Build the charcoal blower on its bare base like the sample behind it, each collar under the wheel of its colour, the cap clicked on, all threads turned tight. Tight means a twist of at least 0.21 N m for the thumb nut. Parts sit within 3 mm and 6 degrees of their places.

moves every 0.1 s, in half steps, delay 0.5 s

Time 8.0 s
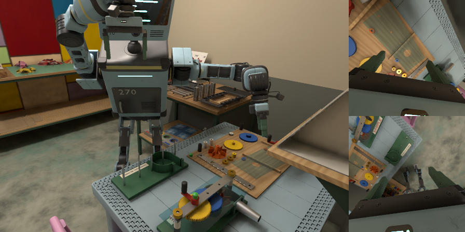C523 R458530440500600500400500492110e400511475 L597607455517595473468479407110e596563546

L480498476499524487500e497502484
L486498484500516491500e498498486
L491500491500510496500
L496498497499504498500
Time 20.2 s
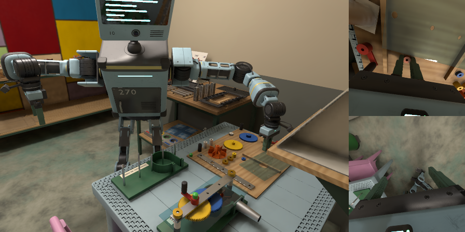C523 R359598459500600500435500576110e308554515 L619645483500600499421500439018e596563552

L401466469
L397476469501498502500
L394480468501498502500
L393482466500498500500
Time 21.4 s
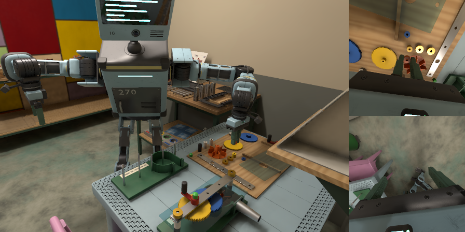C523 R359598459500600500435500576110e308554515 L571627468500600499423499436018e595565541

R500498500 L393484466501498502500
L395484465498498501500
L395484465498498501500
L394486468500498500500
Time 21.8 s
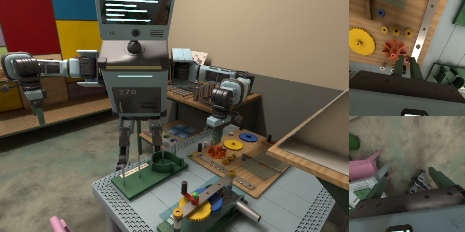C523 R359598459500600500435500576110e308554515 L548624461500600499424500435018e591570525

L394488468500498500500e427502419
L397490469500498500500e427498428
L407496471498498501500e427500439
L430504478498498501500
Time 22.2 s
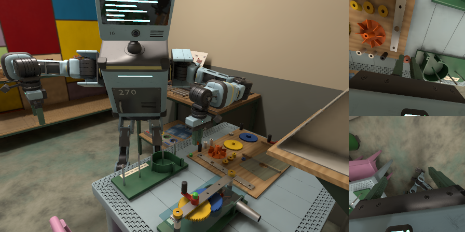C523 R359598459500600500435500576110e308554515 L524621454500600499425499434018e582574506

L456510485
L480510494
hold
hold
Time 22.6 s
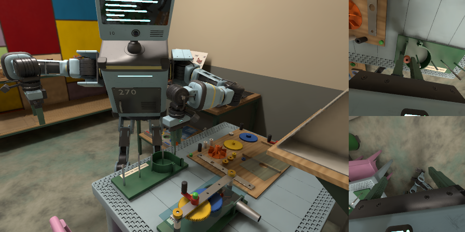C523 R359598459500600500435500576110e308554515 L502618447500600500426500433018e566575489

hold
hold
L502504504
L501508506503500501500
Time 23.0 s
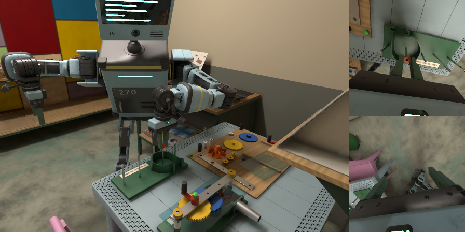C523 R359598459500600500435500576110e308554515 L491619444500600499427499432018e557576482

L500510504
L500510500500500500500
L500512500
L500514500
hold
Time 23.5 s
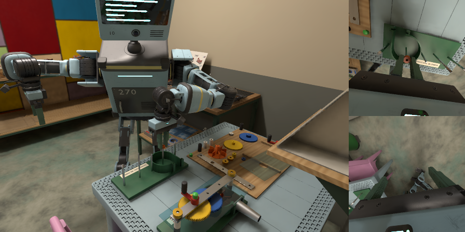C523 R359598459500600500435500576110e308554515 L491620444499600499427499432018e557576483

hold
hold
L500512500
L500528500
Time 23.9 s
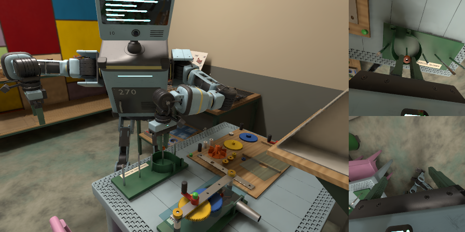C523 R359598459500600500435500576110e308554515 L491622445499600499427499432018e557578483

L500544500
L500554500
L498560501
L498558501
L500544500
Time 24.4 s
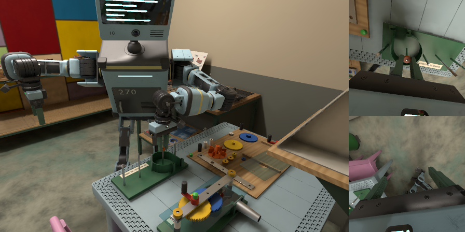C523 R359598459500600500435500576110e308554515 L491624445499600499427499432018e557579483

L501530502
L500516500
L500510500
hold
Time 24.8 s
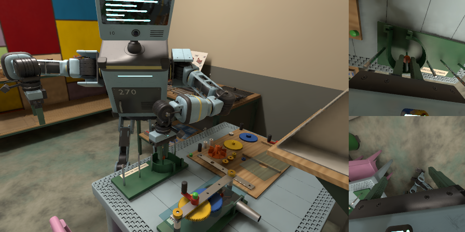C523 R359598459500600500435500576110e308554515 L491635445499600500427499432018e557584485

hold
L500502500500500500512
hold
hold
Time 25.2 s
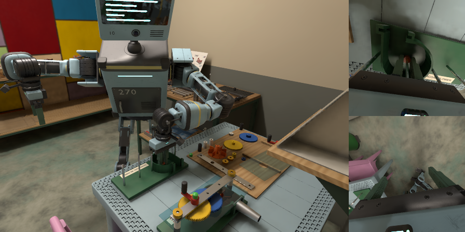C523 R359598459500600500435500576110e308554515 L491642445499600499427499432018e557587486

hold
L500498500
L500488500
L500470500
